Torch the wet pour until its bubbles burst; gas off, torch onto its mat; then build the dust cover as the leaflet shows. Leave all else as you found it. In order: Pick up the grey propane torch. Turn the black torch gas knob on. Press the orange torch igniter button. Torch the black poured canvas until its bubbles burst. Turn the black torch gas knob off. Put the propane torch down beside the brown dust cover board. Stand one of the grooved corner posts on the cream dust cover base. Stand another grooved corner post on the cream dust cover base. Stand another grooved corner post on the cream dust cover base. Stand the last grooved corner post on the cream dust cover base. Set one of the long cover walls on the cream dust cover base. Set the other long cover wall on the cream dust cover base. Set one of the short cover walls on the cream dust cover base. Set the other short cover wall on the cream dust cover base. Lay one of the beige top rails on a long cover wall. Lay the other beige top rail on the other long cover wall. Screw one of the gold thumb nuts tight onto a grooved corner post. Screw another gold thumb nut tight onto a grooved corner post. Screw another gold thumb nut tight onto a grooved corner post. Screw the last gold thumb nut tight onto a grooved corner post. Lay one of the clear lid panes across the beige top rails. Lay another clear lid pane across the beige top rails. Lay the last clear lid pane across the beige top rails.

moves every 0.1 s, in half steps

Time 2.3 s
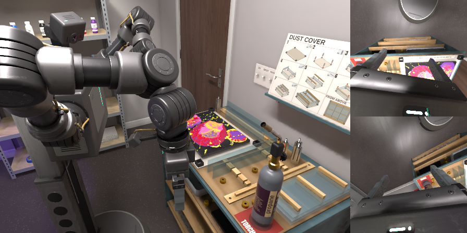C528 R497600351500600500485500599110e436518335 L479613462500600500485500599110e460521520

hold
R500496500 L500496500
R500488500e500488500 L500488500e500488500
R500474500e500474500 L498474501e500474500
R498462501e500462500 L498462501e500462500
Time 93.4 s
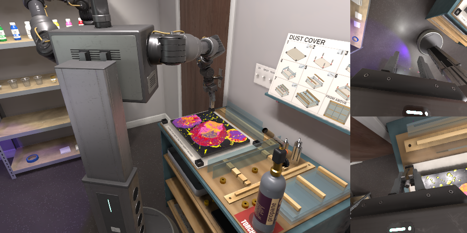C528 R560659607524597510541500409023e547557549 L377569592500600500567500425050e327483558

R500510500
R500510500
R500510500
R500510500
R502512499
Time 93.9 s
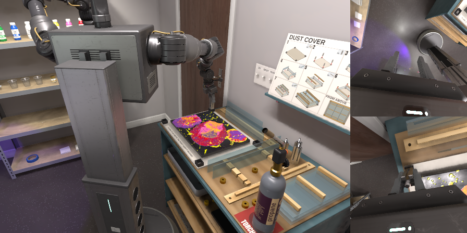C528 R560662607524597510541500409023e546560549 L377569592500600500567500425050e327483558

R502512499
R502512499
R500510500
R500510500
R502508499500500500514
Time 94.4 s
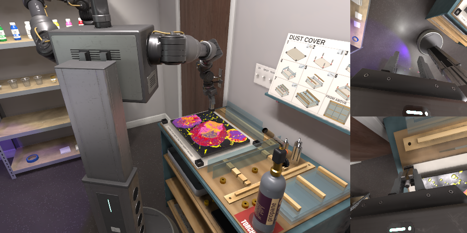C528 R560665607523597510541500409023e545562549 L377569592500600500567500425050e327483558

R502506499
hold
hold
hold
hold
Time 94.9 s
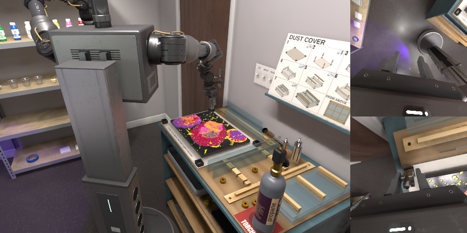C528 R561666607523597510541500409037e544563549 L377569592500600500567500425050e327483558

hold
R497496499
R497490499
R495474498
R490456495500502500500
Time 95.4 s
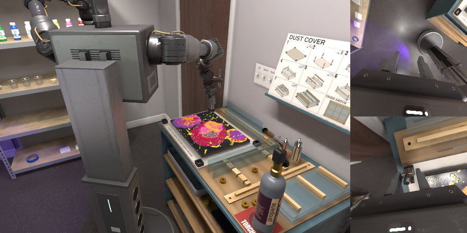C528 R560662606523597510541500409037e546561549 L377569592500600500567500425050e327483558

R484434491500508500500
R478418486499516503500
R473420484498532507500
R470434481497548510500
R467458477498560511500
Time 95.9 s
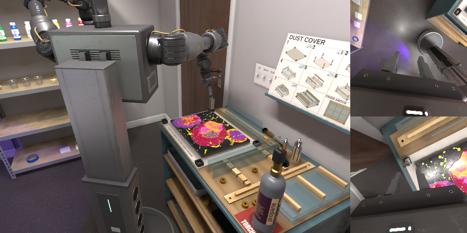C528 R553644602521598504515501401037e551549547 L377569591500600500567500425050e327483558

R463480477498564511500
R467498477499556509500e495502504
R476502485501542508500e499496503
R486502490500524506500e501498502
R492500494499512503500e497500503
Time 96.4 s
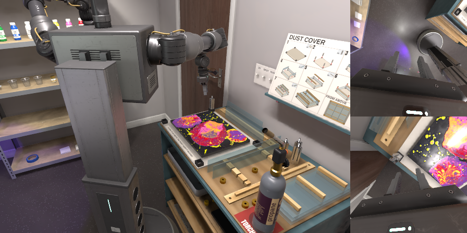C528 R547643598514599497476500403037e551548548 L377569592500600500567500425050e327483558

hold
hold
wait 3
R502500499
hold
hold
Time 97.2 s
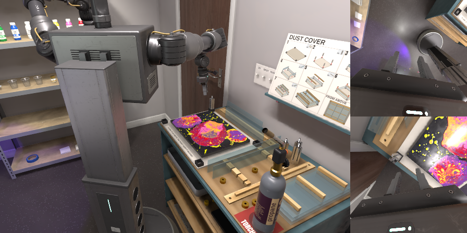C528 R547643598514599496475500403037e550548548 L377569592500600500567500425050e327483558

hold
B500500496
B500500485
B501500469
R505500496 L506498500 B501500453
B500500443
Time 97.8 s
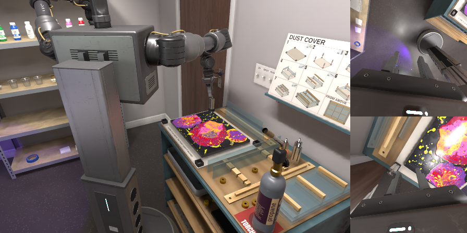C528 R557642588514599495467500406037e557548537 L388569596500600500560500420050e335483566

R508502497 B499500435
B499500432
B499500431
B499500436
B499500446
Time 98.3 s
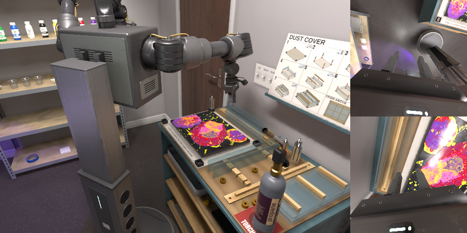C528 R584643551512599492445500417037e571548503 L422569602500600500538500408050e363483587

B499500458
R497500503 B499500473
hold
R493498504 L492502501
hold
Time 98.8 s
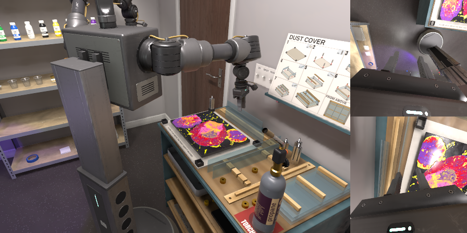C528 R591643538511599491438500422037e573548490 L434569602500600500530500405050e374483592

hold
hold
L504498499
R504500499
hold
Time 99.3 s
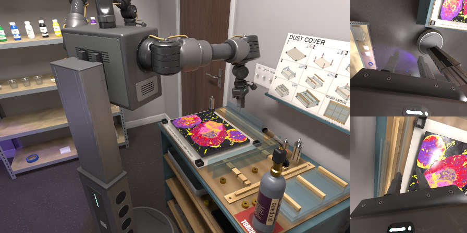C528 R590643538511599491438500422037e573548491 L434569602500600500530500405050e373483592

hold
L498500501
hold
hold
R501500497500502500500
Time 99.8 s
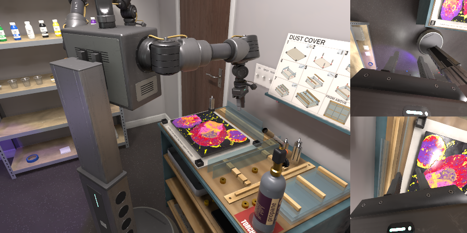C528 R590643538511599491438500422037e573548491 L433569602500600500530500405050e373483592

R499500492501510502500
R499502484503522503500e510494486
R500502470506536504500e519492470
R501500460508548506500
R504498444508558506500
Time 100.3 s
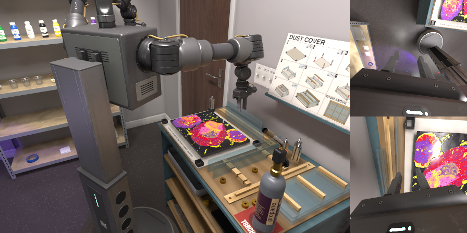C528 R590643533506600493420500440037e577547484 L433570602500600500530500405050e373483592

R511496433511564507500
R522494423513566506508
R536496414512568504500
R548498405511568502500
R559502402513566500500e517502382
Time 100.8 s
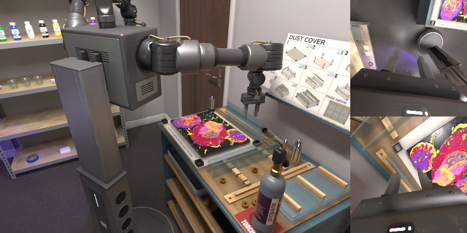C528 R598642512500600502400500496045e585549456 L433569602500600500530500405050e373483592

R565502400512566498500e507496384
R568502396512566498500
R569502398511566496500
R571504398511568494500
R570504400510566492500
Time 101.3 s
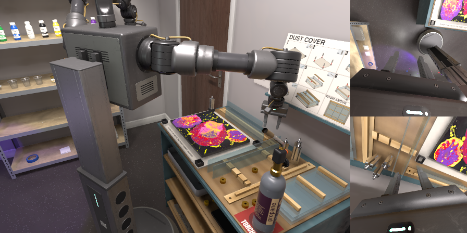C528 R616643485507599511416500555045e585550428 L433569602500600500530500405050e373483592

R570506402509566490500
R571510417508566491500
R568520439505562490500
R560526465505554490500
R546526486504542492500
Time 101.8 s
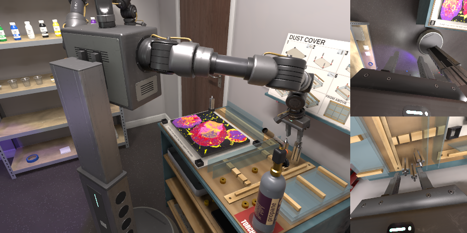C528 R634647466521597509460500591045e583552418 L433569601500600500530500405050e373483592

R531520498502526495500
R516510503501514496500
R505504502
hold
hold
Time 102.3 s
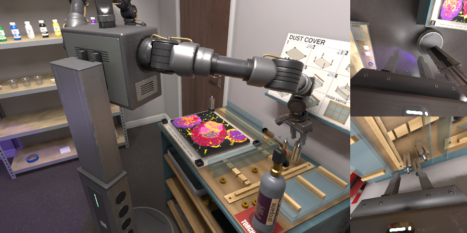C528 R638650466525597507472500596045e583554421 L433569602500600500530500405050e373483592

hold
hold
hold
hold
hold
hold
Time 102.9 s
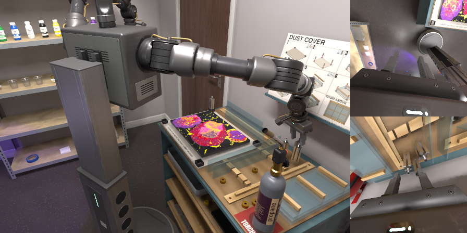C528 R638650466525597507472500596045e583554421 L433569602500600500530500405050e373483592

R502510499
R504524499500502500500e502504512
R508546499
R513562502
R515570501
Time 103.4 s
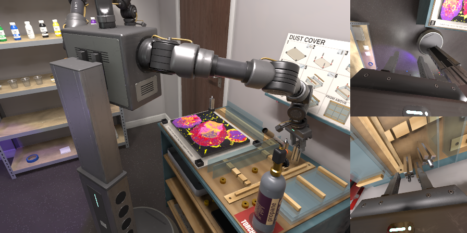C528 R640661465525597507473500596045e584558426 L433569602500600500530500405050e373483592

R514560504
R510538503
R504518501
R500506500
hold
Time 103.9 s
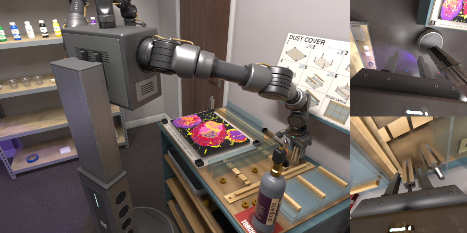C528 R642668466525597507473500596045e583565432 L433569602500600500530500405050e373483592

hold
R500500500500500500469
hold
hold
hold
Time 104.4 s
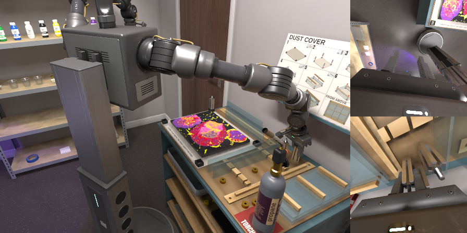C528 R642668466525597507473500596023e583565432 L433569602500600500530500405050e373483592

R500500500
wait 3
R500498500
R500494500
R495480498
R487462494
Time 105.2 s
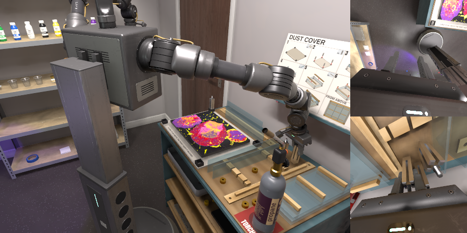C528 R642666466525597507473500596023e583564431 L434569602500600500530500405050e373483592

R473438488500496500500
R458420487500490500500
R436418499500480500500
R416426514501470502500
R402446535501464502500 L498500501
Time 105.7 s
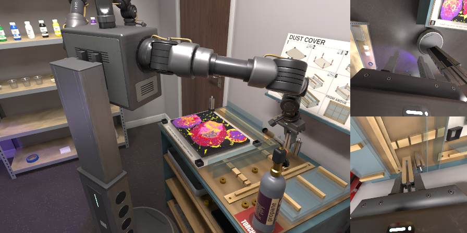C528 R626647466524596511457500590023e582552414 L433569601500600500530500405050e373483592

R394466555499460503500e495482480
R391486571498462501500e504488507
R389498578500464500500
R388504580501466502500
R389506578501466502500
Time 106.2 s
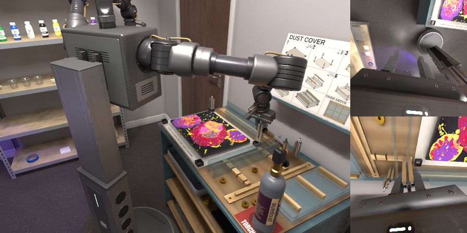C528 R598645484519597518430501572023e582551415 L433569602500600500530500405050e373483592

R388506580501466502500
R390504580501466502500
R390504580498466501500e513518588
R390504580500468500500e508518599
R392504579500468500500e504518604
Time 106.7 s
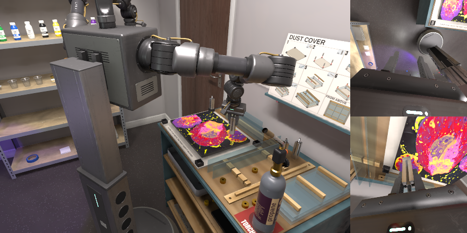C528 R569646505513597523412501547023e585556436 L433569602500600500530500405050e373483592

R391504577501468502500e494520612
R391504577500466500500e489518618
R391506577500466500500e479520623
R391504577501468502500e468520623
R389504578501468502500e459518622
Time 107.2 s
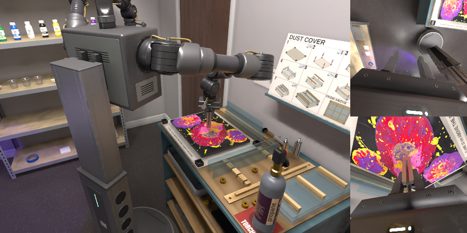C528 R540648526505597525402500519023e581561467 L433569602500600500530500405050e373483592

R391504577500466500500
R391504577500466500500
R390504575500468500500
R390504575501468502500e431510602
R392504575501468502500e425506595
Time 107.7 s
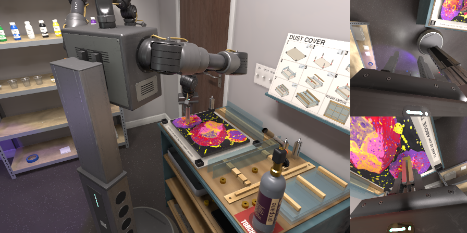C528 R511649546497597525401500488023e566565497 L433569602500600500530500405050e373483592

R392504575500468500500e419504591
R390504575502468499500
R396508573502470499500
R406518566501474502500
R419528555501480502500
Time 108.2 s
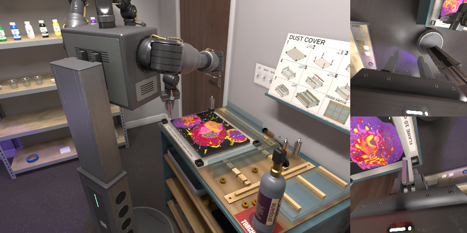C528 R484653565490597523407499463023e543568518 L433569602500600500530500405050e373483592

R442532541502488499500
R462530526
R483520512
R495510504
R498504501
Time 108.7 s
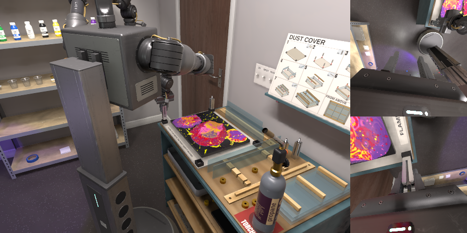C528 R476659570490597523409500459023e532573522 L433569602500600500530500405050e373483592

hold
hold
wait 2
R502502499
R500506500
R500508500e497498503
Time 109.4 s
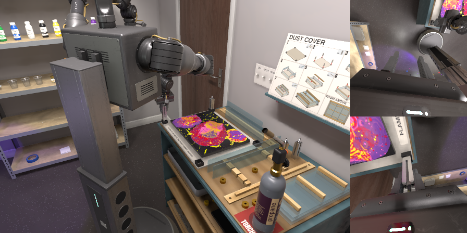C528 R476660570490597523409500459023e532573522 L433569602500600500530500405050e373483592

R498508501
R500510500
R499512498
R501510497
R500510500
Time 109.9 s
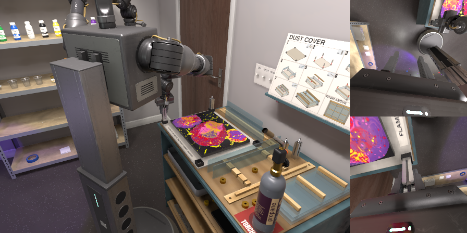C528 R476662570490597524409500459023e531574522 L433569602500600500530500405050e373483592

R500510500
R499510498
R499510498
R500510500
R500510500500500500514
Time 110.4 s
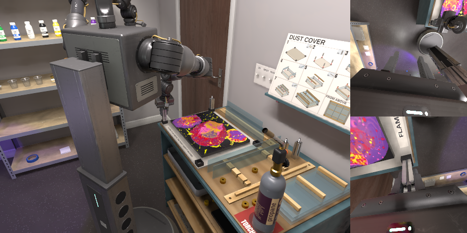C528 R476666570490597524409500459023e531576522 L433569602500600500530500405050e373483592

hold
hold
hold
hold
hold
R501496497
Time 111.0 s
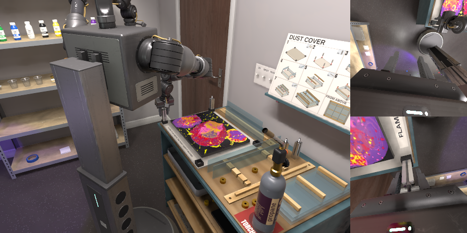C528 R476666570490597524409500459037e531577522 L433569602500600500530500405050e373483592

R501492497
R502478495
R505462490
R509440482
R512422475e535450499
